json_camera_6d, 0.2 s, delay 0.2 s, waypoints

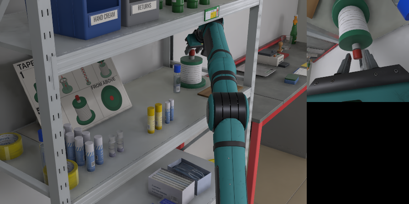R 173 -227 1900, -26 38 89, -93 16 -34, 42. Base. Camera 715, 0 -92 -40
{"arm": {"position": [0.173, -0.227, 1.900], "rotation": [0.268, 0.910, -0.316, -0.928, 0.156, -0.337], "gripper": 0.042}, "base": [0.000, 0.000, 0.000]}

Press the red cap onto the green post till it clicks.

{"arm": {"position": [0.206, -0.174, 1.831], "rotation": [0.261, 0.915, -0.308, -0.929, 0.151, -0.339], "gripper": 0.042}, "base": [0.000, 0.001, 0.000]}
